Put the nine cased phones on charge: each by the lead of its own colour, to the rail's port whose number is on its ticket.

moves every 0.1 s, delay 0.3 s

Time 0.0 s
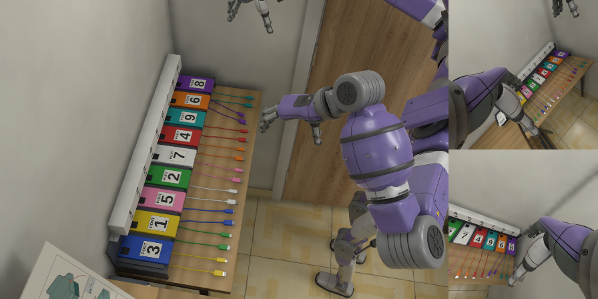C555 R519686494500600500411500546096t515488623i521606624m504606625r487607622e602665520 L540686401500600500589500454096t515512623i521394624m504394625r487393622e585679332

hold
Rm500498500
Ri498500500m500481499r500489501
Ri496500500m500456485r500458494
Ri495500500m502444462r502436467
Rm502457456r503448447
Ri498500500m502481468r502476456
Rm501495486r501496478
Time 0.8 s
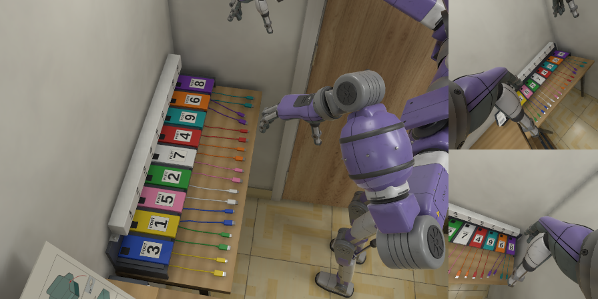C555 R519686494500600500411500546087t515488623i518605624m504574618r487579621e602665520 L540686401500600500589500454096t515512623i521394624m504394625r487393622e585679332

Rm500499494r500499493
Rm500500495r500500495
Lm500502500
Li498500500m500519499r500511501
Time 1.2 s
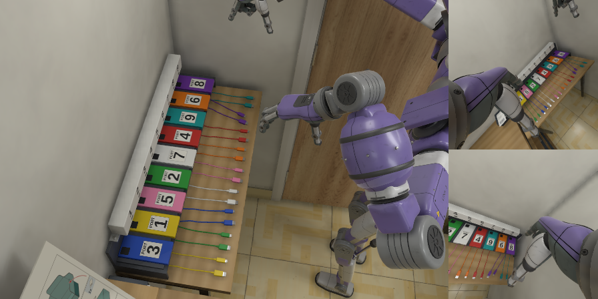C555 R519686494500600500411500546072t515488623i516605624m506543579r490540571e602665520 L540686401500600500589500454096t515512623i521394624m504394625r487393622e585679332

Li496500500m500544485r500542494
Li495500500m501556462r502564467
Lm502543456r503552448
Li498500500m502519468r503525455
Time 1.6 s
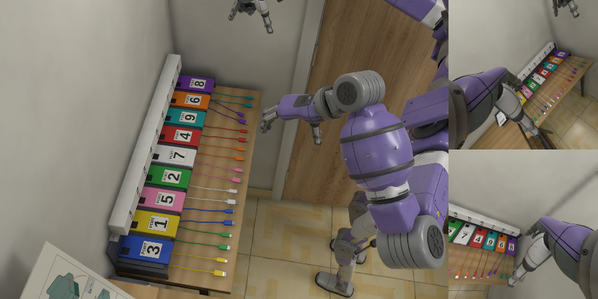C555 R519686494500600500411500546072t515488623i516605624m506544574r490540567e602665520 L540686401500600500589500454092t515512623i519394624m504415623r487408622e585679332

Lr501503475
Lm501501494r500500492
Lm500500495r500500496
R498507501500500499500e494512501 L498505501500500499500e495507502
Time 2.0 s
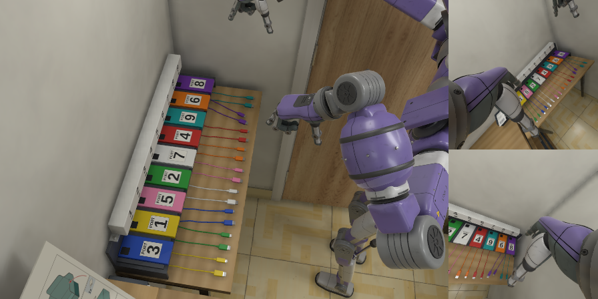C555 R519686494500600500411500546072t515488623i516605624m506544574r490540567e602665520 L540686401500600500589500454071t515512623i516395624m506456579r490460570e585679332

R496519501499500498500e484534504 L496515502499500498500e475532512
R496530502e477551508 L496524503e460554521
R497527501e477553507 L497525501e466555520
R501517500e480547502 L502521498e480541512
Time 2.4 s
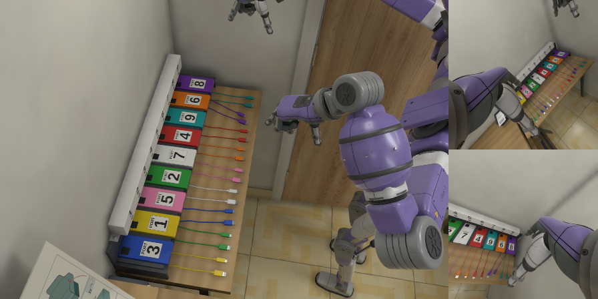C555 R519688494501600500411501546072t515488623i516605624m506544574r490540566e601667520 L539688401501600500589499454072t515512623i516395624m506456575r490460567e585680332

R502495501500499501500 L498504506e503493498
R501509501499500499500 L489520510e504491497
R498506502 Le501498499
hold
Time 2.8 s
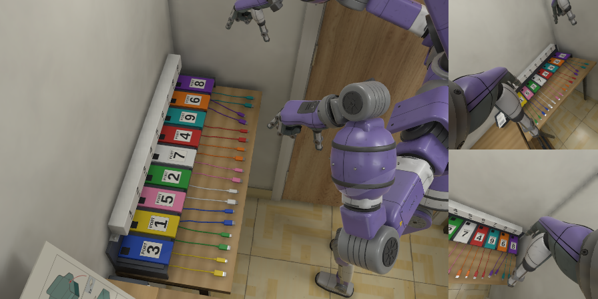C555 R518693494501600499411501546072t515488623i516605624m506544574r490540566e595679522 L541688400496600503588505454072t515512623i516395624m506456574r490460566e573697339

L500501502500500499500
hold
R502501501
R504501500e502497504
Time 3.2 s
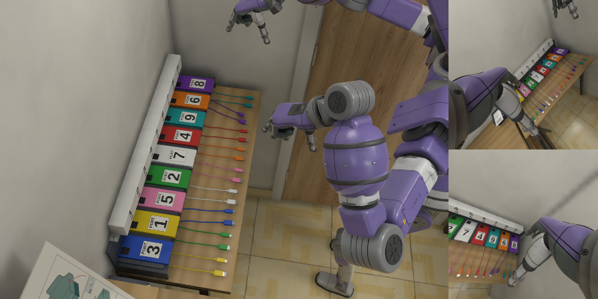C555 R518695494502600499411502546072t515488623i516605624m506544574r490540566e595680522 L538693402502600499589498454072t515512623i516395624m506456574r490460566e574695338

R509501498e505493508
R500500503
hold
hold
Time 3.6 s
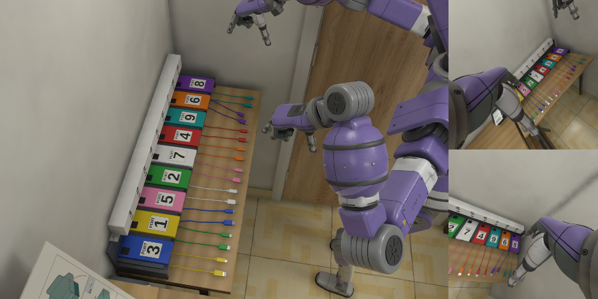C555 R518696493502600499411502546072t515488623i516605624m506544574r490540566e595680522 L538693401502600500589498454072t515512623i516395624m506456574r490460566e574695338

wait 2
R500500502
R499500499
R499501495
R499501492
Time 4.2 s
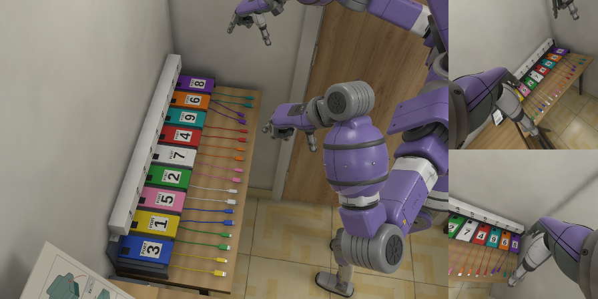C555 R519696493502600499411502546072t515488623i516605624m506544574r490540566e595680522 L538694402502600500589498454072t515512623i516395624m506456574r490460566e574695338

R499501493
hold
R500500500
hold
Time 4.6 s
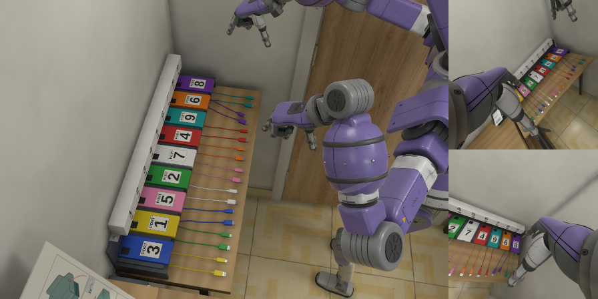C555 R518696491502600498411503546072t515488623i516605624m506544574r490540566e594680520 L538694403503600499588497453072t515512623i516395624m506456574r490460566e574695338

hold
B500502501
B499505504
B499510508
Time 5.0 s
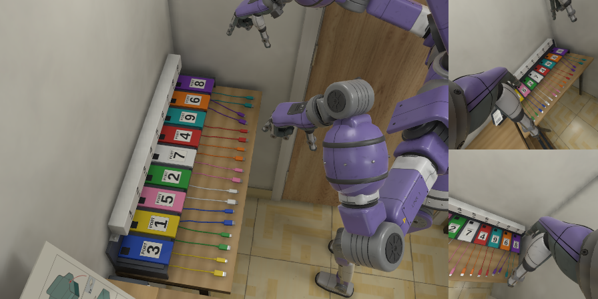C555 R518696491502600499411503546072t515488623i516605624m506544574r490540566e594680520 L538694402502600499589497454072t515512623i516395624m506456574r490460566e574695338

B499515511
B498520515
B497524518
B497528521
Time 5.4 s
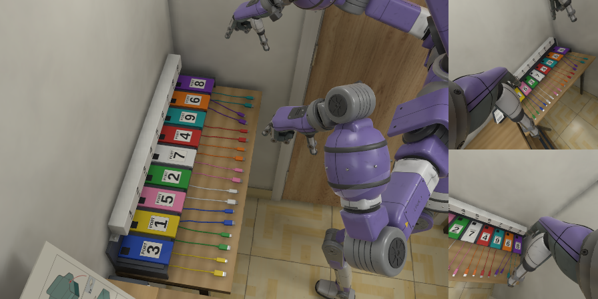C555 R516696486502600498411503545072t515488623i516605624m506544574r490540566e593680517 L538693398502600499589498455072t515512623i516395624m506456574r490460566e575695335

B497531523
B496533525
B496535526
B495537528
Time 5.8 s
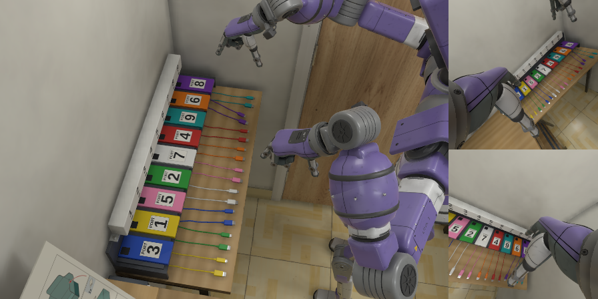C555 R509696465502600499408503539072t515488623i516605624m506544574r490540566e582680501 L537693379502600500592498461072t515512623i516395624m506456574r490460566e577695318

B495538528
B495537528
B496536527
B496535526
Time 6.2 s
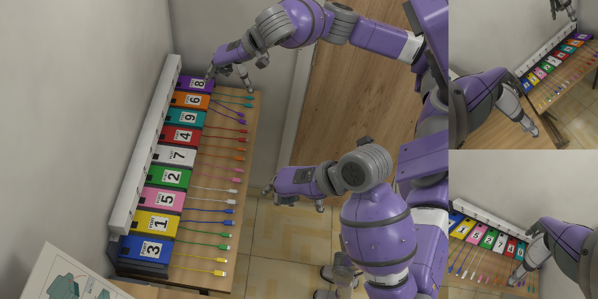C555 R503696443502600499405503532072t515488623i516605624m506544574r490540566e575680486 L537694359503600500595497468072t515512623i516395624m506456574r490460566e581695303

B496533525
B497530523
B497527520
B497523517
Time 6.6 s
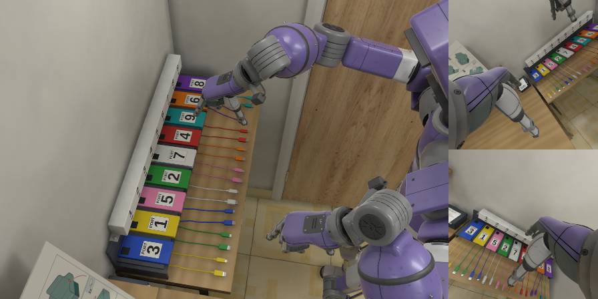C555 R498696416502600499403503524072t515488623i516605624m506544574r490540566e566680465 L538694335503600500597498475072t515512623i516395624m506456574r490460566e587695283

B498518514
B499514511
L500500502 B499510507
B499505503
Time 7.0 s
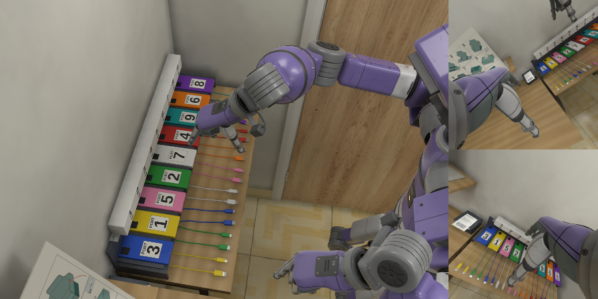C555 R496696397502600499402503519072t515488623i516605624m506544574r490540566e561680448 L541694318503600500598498481072t515512623i516395624m506456574r490460566e593695269

hold
hold
hold
hold
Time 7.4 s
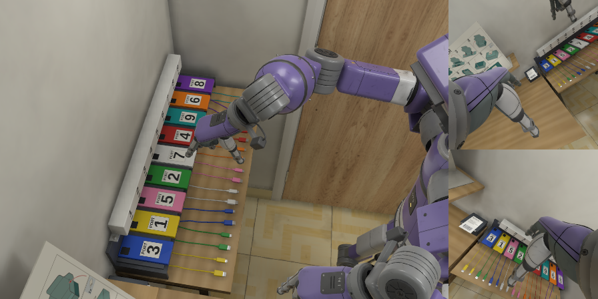C555 R496696391502600499401503517072t515488623i516605624m506544574r490540566e559680442 L542694313503600500598498483072t515512623i516395624m506456574r490460566e596695263

hold
hold
hold
hold
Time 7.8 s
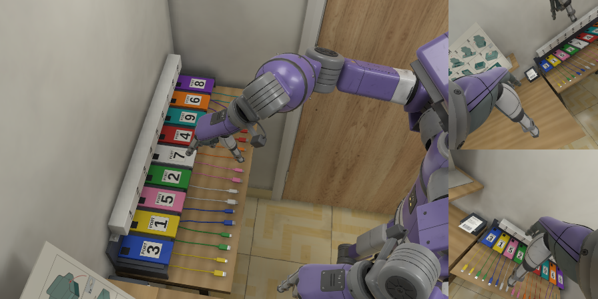C555 R496696391502600499401503517072t515488623i516605624m506544574r490540566e559680442 L542694313503600500598497483072t515512623i516395624m506456574r490460566e596695263

R498507500500500499500e495514497 L498506500500500499500e499504500
R497518500500500498500e488536492 L497515500500500498500e493514501
R497526500e483550490 L497522501e488525502
R499519500e485547489 L500519500e488527502
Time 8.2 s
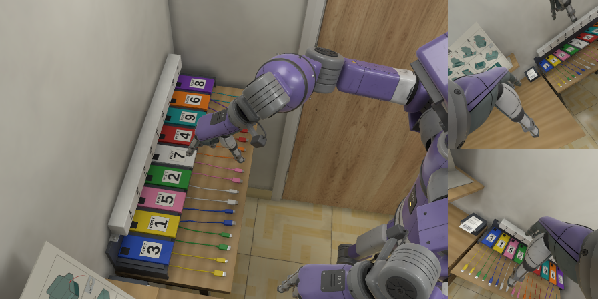C555 R496697391503600499401503517072t515488623i516605624m506544574r490540566e559682442 L542694313503600500598497483072t515512623i516395624m506456574r490460566e595696263

R503509500500500501500e489536487 L503512499500500501500e492521501
R505497499500500502500e495517490 L504502499500500502500e497509500
R503495499501500502500 L503498500
L501498500
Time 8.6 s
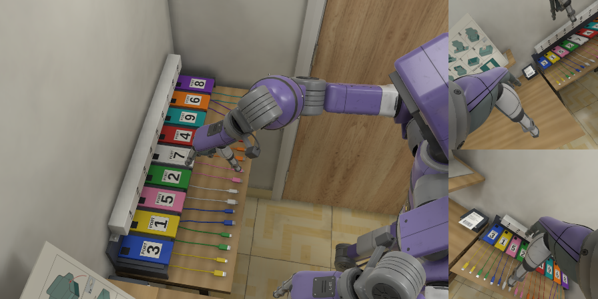C555 R495706391504600499402504517072t515488623i516605624m506544574r490540566e552702437 L541703313504600500598496483072t515512623i516395624m506456574r490460566e591707264

L499501500500500500500
hold
hold
hold
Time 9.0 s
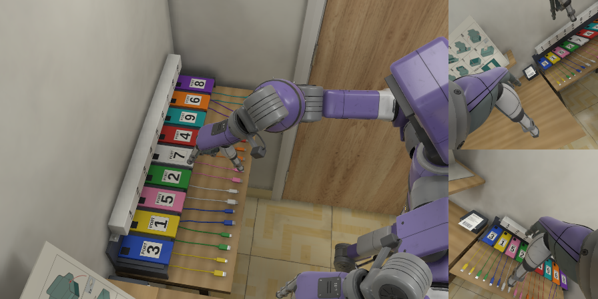C555 R496704391502600499401502517072t515488623i516605624m506544574r490540566e552702436 L542702313502600500598498483072t515512623i516395624m506456574r490460566e591707264

L500500502500501500500
L498501504500503499500
L497501505501504499500e497500501
L496501506501505500500e494503502
L495502509501507500500e492502503
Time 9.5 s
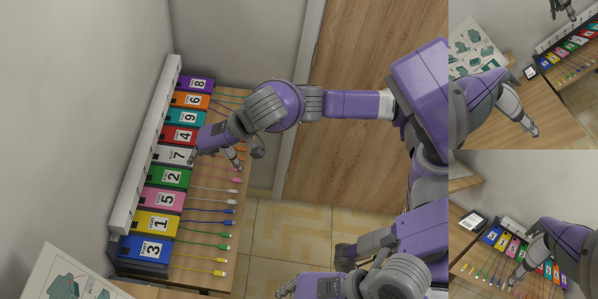C555 R496704391502600499401502517072t515488623i516605624m506544574r490540566e552702436 L542702314502600500598498482072t515512623i516395624m506456574r490460566e591707264

L494502511501508499500e493500502
L494501512501509499500e493498502
L494501513501510499500e492500502
L493502515502511500500e491498504
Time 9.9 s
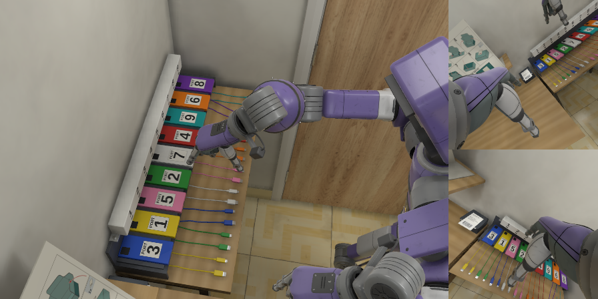C555 R496705391502600499401502517072t515488623i516605624m506544574r490540566e552703436 L540703317503600501597497474072t515512623i516395624m506456574r490460566e589707265

L492500517502512500500e491497503
L493500518501512500500e489496504
L493500518501512500500e490494504
L492500518501512500500e492493503
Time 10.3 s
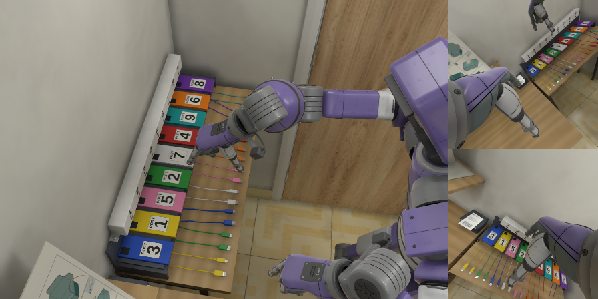C555 R496704391502600500401502517072t515488623i516605624m506544574r490540566e552702436 L538703322505600502592497460072t515512623i516395624m506456574r490460566e586706266

L492500517501512501500e493492503
L493499517501512501500e494489503
L493499516501511501500e494490503
L493499515500510501500e494489503
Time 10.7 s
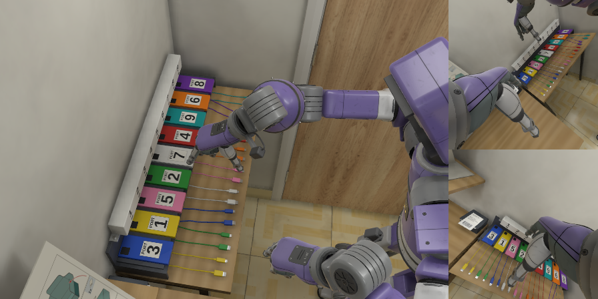C555 R496704391502600499401502517072t515488623i516605624m506544574r490540566e552702436 L535703330506600502583497444072t515512623i516395624m506456574r490460566e581704268

L493500514500509501500e496488502
L494499512500508501500e497488502
L494499510500508501500e499487501
L494499508500507502500e500488501
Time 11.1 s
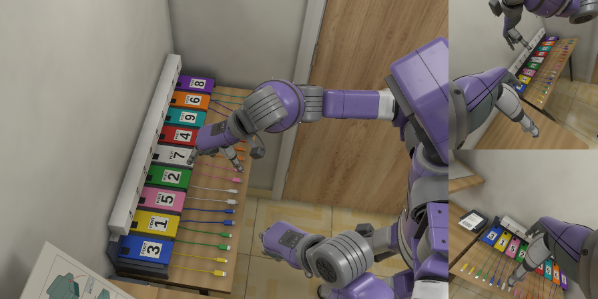C555 R496705391502600499401502517072t515488623i516605624m506544574r490540566e552703436 L531703338504600502571498430072t515512623i516395624m506456574r490460566e577698270

L494500507500505502500e499491501
L495500505499504501500e499490501
L495499504499504501500e500491500
L496499502500503501500e501493500
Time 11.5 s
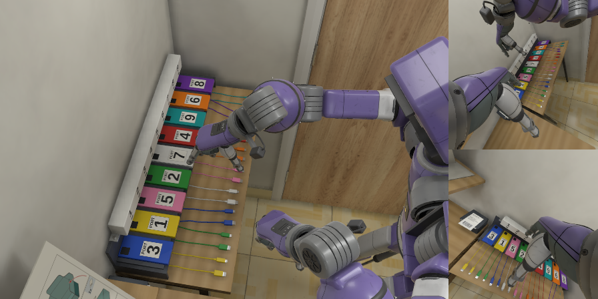C555 R496704391502600499401502517072t515488623i516605624m506544574r490540566e552702436 L529702342503600501564499423072t515512623i516395624m506456574r490460566e577694270

Re500500500 L496501502500502501500e502494500
L497500501500501501500e503495501
L498500500500501501500e501498500
R501499500 L499499500e502499499
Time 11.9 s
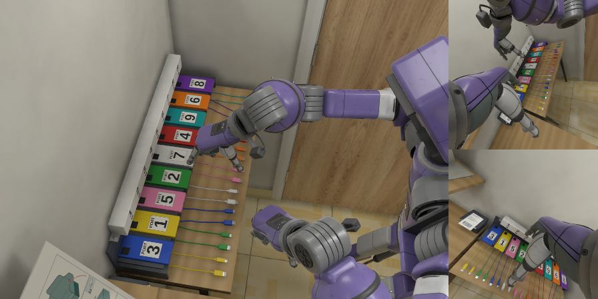C555 R496705391502600499401502517072t515488623i516605624m506544574r490540566e552702436 L527702344501600500559499419072t515512623i516395624m506456574r490460566e576690271

hold
hold
hold
hold
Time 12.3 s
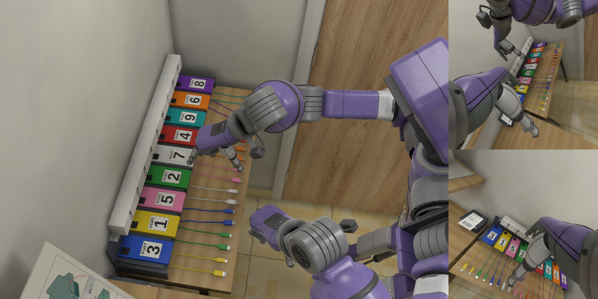C555 R496704391502600499401502517072t515488623i516605624m506544574r490540566e552702436 L525702344500600500558500419072t515512623i516395624m506456574r490460566e577688271

R501500502t500502501i500498501 Lt500498501i500502501
R503500505500498500500t500507501i499493501e500499509 Lt500493501i499507501
R508500512500495500500t500512501i499489501e501499521 Lt500488501i499511501
R514499520500492500500t500514501i500488501e503500532 Lt500486501i500512501
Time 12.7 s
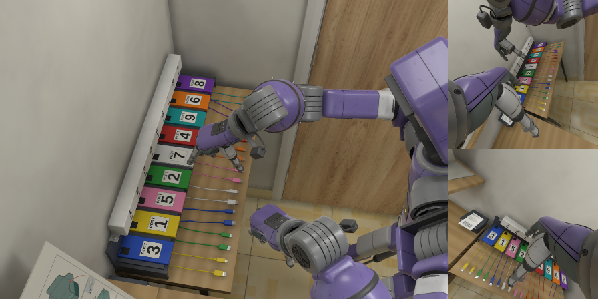C555 R496704391502600500401502517071t515488623i516605624m506544574r490540566e552703436 L525702344500600500558500419071t515512623i516395624m506456574r490460566e577688271

R521498529500489500500i500487493e507500546 Li500513493
R527498537500486500500i500487487e513497558 Li500513487
R530498542500484500500t500501497i501488483e521494564 Lt500499497i501512483
R532497544500482500500t500504493i501490488e529491566 Lt500496493i501510488
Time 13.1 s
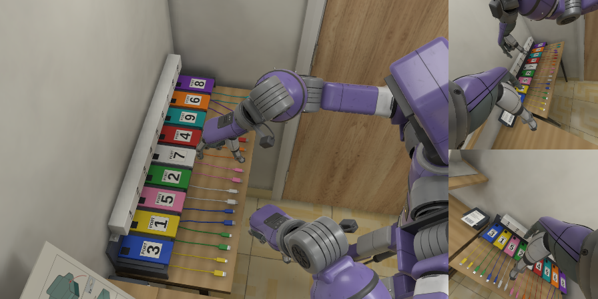C555 R502704400502600500400502506048t515503626i515590625m506544574r490540566e554702450 L525702344500600500558500419048t515497626i515410625m506456574r490460566e577689271

R533498545499482500500t500510486i501490494e535490563 Lt500490486i501510494
R533498545499482499500t500511484i501490499e539495558 Lt500489484i501510499
R533498545500482499500t501510487i502488500 Lt501490487i502512500
R532497544500482500500t501509494i501490501 Lt501491494i501510501
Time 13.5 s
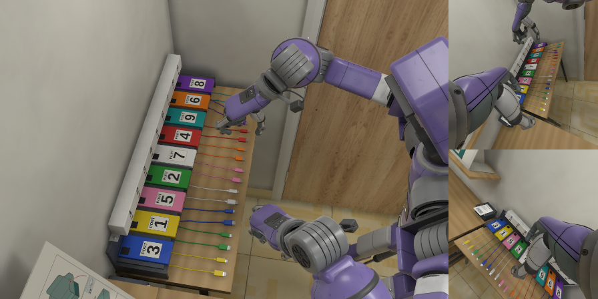C555 R515703418500600500402500481035t516509619i516574608m506544574r490540566e565699477 L525702344500600500558500419035t516491619i516426608m506456574r490460566e577688271

R530498542499483500500t501510498i500495500 Lt501490498i500505500
R528498540499484500500t501511500i500497500 Lt501489500i500503500
R524498534500487500500t501509500 Lt501491500
R517498524500490500500t500507500 Lt500493500
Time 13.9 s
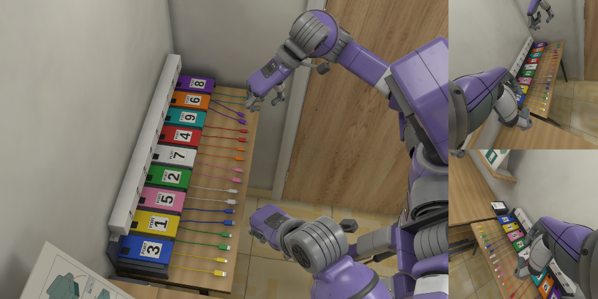C555 R529703436500600500410500456016t517522607i518563608m506543574r490540566e582703495 L526702344500600500558500419016t517478607i518437608m506456574r490460566e577689271

R510499515500494499500t500502498i501492497m500500499r500500498 Lt500498498i501508497m500500499r500500498
R504499507500497499500t500498500i500499500m500500501r500500499 Lt500502500i500501500m500500501r500500499
Rt501502500m500500501 Lt501498500m500500501
R500500501t501507497i501495497m500500499r500500499 Lt501493497i501505497m500500499r500500499
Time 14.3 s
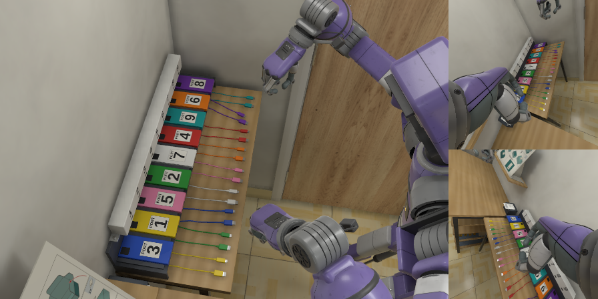C555 R538702448500600500418500443006t517531606i518560608m506543574r490540566e593705502 L526702344500600500558500419005t517469606i518440608m506457574r490460566e577689271

Rt500501500i500501500m500501500r500500501 Lt500499500i500498500m500500499r500500501
Rt500500501 Lt500500501
Rt500498502m500500501 Lt500502502m500500501 B501500500
B508500500
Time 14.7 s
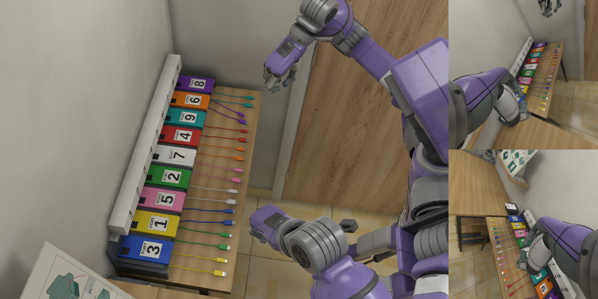C555 R538702448500600500419500442000t518535605i519556606m506543573r490540565e593705503 L525702344500600500558500419000t518465605i519444606m506457573r490460565e577689271

B522501500
R497501500 B537502500
Ri500501500 B549502499
B555502499
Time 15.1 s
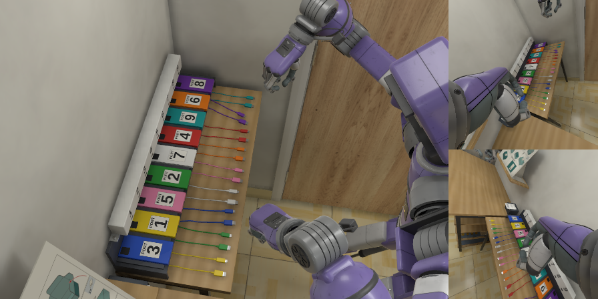C555 R537702449500600500419500442004t518533607i518560608m506544574r490540566e592705503 L525702344500600500558500419004t518467607i518439608m506457574r490460566e576689271

B557502499
B555503500
B548502500
B535502500
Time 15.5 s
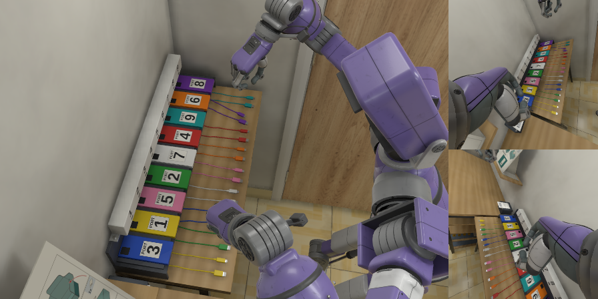C555 R512702452500600500419500442005t518533607i518561608m506543574r490540566e567705506 L499702348500600500558500418004t518467607i518439608m506457574r490460566e550689275

B520501500
hold
hold
hold
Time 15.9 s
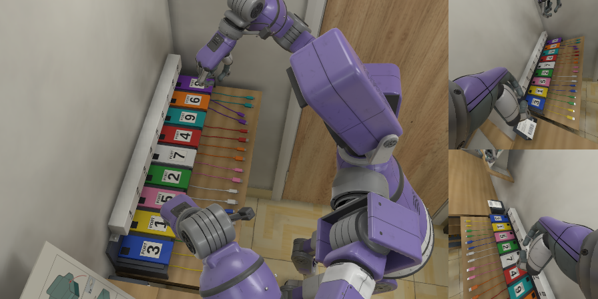C555 R494703454501600500419500442005t518533607i518561608m506543574r490540566e550705508 L481703350501600500558500418004t518467607i518439608m506457574r490460566e534689277

hold
hold
hold
hold
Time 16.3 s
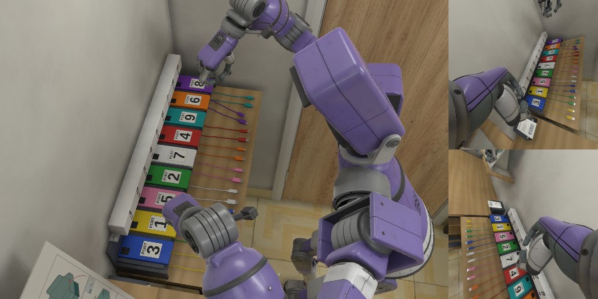C555 R496702454500600500419500442005t518533607i518561608m506543574r490540566e551705508 L484702350500600500558500418004t518467607i518439608m506457574r490460566e535689277

R501501501
R500505502500499500500
R501513505500497500500
R503521508500495499500
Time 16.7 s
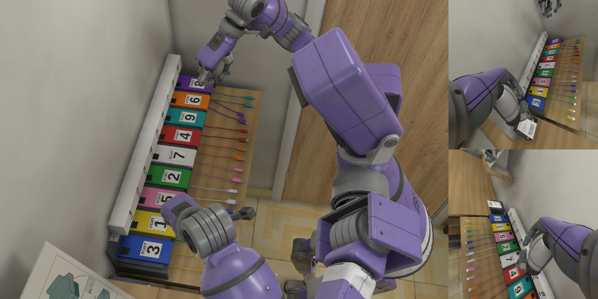C555 R496702454500600500419500442005t518533607i518561608m506543574r490540566e551705508 L483702350500600500558500418004t518467607i518439608m506457574r490460566e535689277

R504530513500493499500
R505539516499491499500
R506543517499490499500
R506546519500489499500
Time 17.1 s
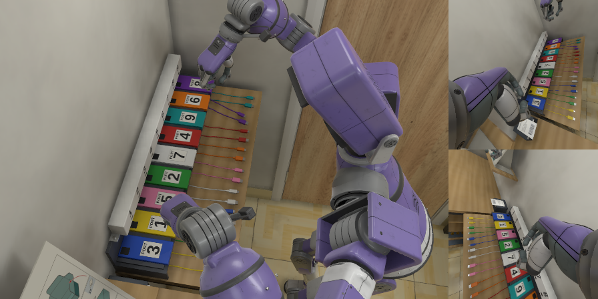C555 R497709457501600500422501438005t518533607i518561608m506543574r490540566e554708510 L483702350500600500558500418004t518467607i518439608m506457574r490460566e534689277

R506546519500489498500
R505545518500489498500
R505546518500489499500
R506547519500489499500
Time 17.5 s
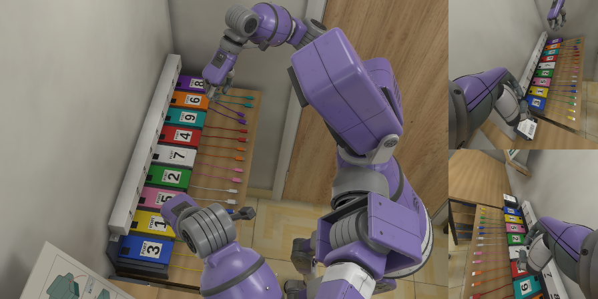C555 R499728465502600500433501426005t518533607i518561608m506543574r490540566e567715514 L483702350500600500558500418004t518467607i518439608m506457574r490460566e534689277

R506545519500489499500
R506545519501489499500
R506546519501489499500e506506499
R506545519501488499500e502508498
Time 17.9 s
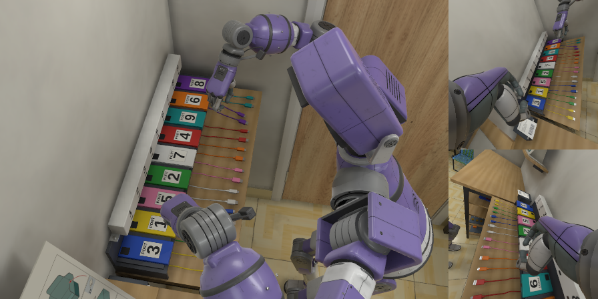C555 R502750474505600500447502415005t518533607i518561608m506543574r490540566e578719515 L483702350500600500558500418004t518467607i518439608m506457574r490460566e534689277

R506546521500488498500e499511497
R506545521500488498500
R506544521501487499500
R506541519501488499500
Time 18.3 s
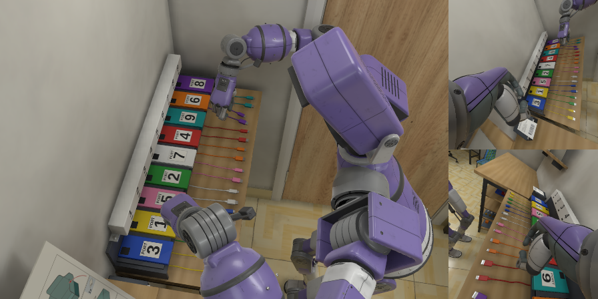C555 R505770482507600501463503407005t518533607i518561608m506543574r490540566e580723514 L483702350500600500558500418004t518467607i518439608m506457574r490460566e535688277

R506537515501491499500
R504532510501493499500
R502524506501496500500
R500517503501498500500
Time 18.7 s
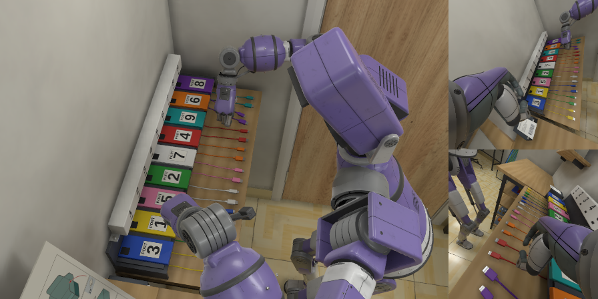C555 R508788490509600502479504402005t518533607i518561608m506543574r490540566e577730512 L483702350500600500558500418004t518467607i518439608m506457574r490460566e535688277

R500509501
R500504500
hold
hold
